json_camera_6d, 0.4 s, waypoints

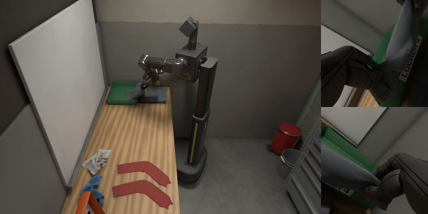R -165 -283 2251, -46 72 52, -89 -42 -19, 4, tips 13 27 104, 19 43 106, 3 44 107, -11 38 102, -23 40 92. L -169 -179 2107, -45 72 52, 76 62 -20, 0, tips 19 -44 100, 20 -54 107, 5 -41 103, -11 -40 103, -23 -43 92. Base. Camera 1254, 2 -81 -59
{"right": {"position": [-0.165, -0.283, 2.251], "rotation": [-0.079, 0.550, -0.832, -0.886, -0.422, -0.195], "gripper": 0.004, "thumb": [0.013, 0.027, 0.104], "index": [0.019, 0.043, 0.106], "middle": [0.003, 0.044, 0.107], "ring": [-0.011, 0.038, 0.102], "little": [-0.023, 0.040, 0.092]}, "left": {"position": [-0.169, -0.179, 2.107], "rotation": [0.469, -0.309, 0.827, 0.761, 0.616, -0.202], "gripper": 0.000, "thumb": [0.019, -0.044, 0.100], "index": [0.020, -0.054, 0.107], "middle": [0.005, -0.041, 0.103], "ring": [-0.011, -0.040, 0.103], "little": [-0.023, -0.043, 0.092]}, "base": [0.000, 0.000, 0.000]}

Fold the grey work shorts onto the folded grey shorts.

{"right": {"position": [-0.166, -0.283, 2.249], "rotation": [-0.079, 0.550, -0.831, -0.886, -0.421, -0.194], "gripper": 0.000, "thumb": [0.019, 0.067, 0.082], "index": [0.014, 0.018, 0.092], "middle": [0.004, 0.028, 0.098], "ring": [-0.010, 0.034, 0.100], "little": [-0.023, 0.040, 0.092]}, "left": {"position": [-0.170, -0.178, 2.106], "rotation": [0.470, -0.310, 0.826, 0.763, 0.614, -0.203], "gripper": 0.000, "thumb": [0.018, -0.067, 0.084], "index": [0.016, -0.026, 0.094], "middle": [0.004, -0.036, 0.100], "ring": [-0.011, -0.041, 0.103], "little": [-0.023, -0.043, 0.092]}, "base": [-0.050, -0.028, 0.002]}
